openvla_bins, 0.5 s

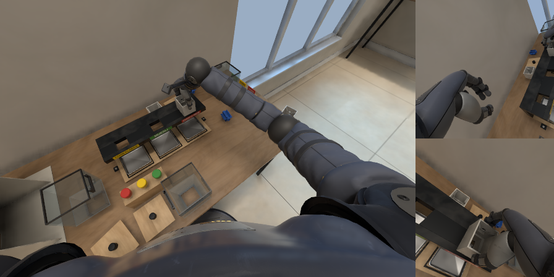R -97 -160 655, 2 52 86, -59 -69 43, 62, tips 16 9 125, 24 85 126, 7 85 125, -11 43 56, -22 42 51. L -461 -59 305, 0 29 96, -1 96 -29, 16, tips 15 -31 124, 24 -62 125, 7 -62 125, -9 -40 66, -21 -39 60. Base. Camera 1406, 0 -52 -85

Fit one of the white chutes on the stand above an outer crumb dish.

128 130 131 128 128 128 130 125 94 136 129 147 130 129 146 132 128 128 128 128 128 128 128 128 128 128 128 128 43 128 128 128 128 128 128 128 128 128 128 128 128 128 128 128 128 128 128
